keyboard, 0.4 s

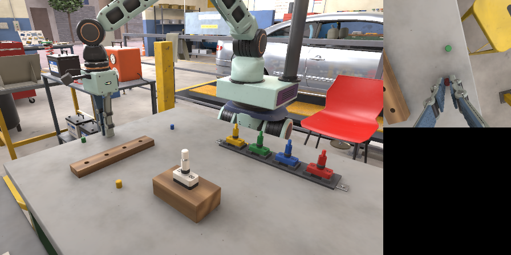R -262 296 676, 0 100 0, -73 0 68, 12. Base. Camera 1201, 0 39 92, 100 1 0

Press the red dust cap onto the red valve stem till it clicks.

> r2 x12
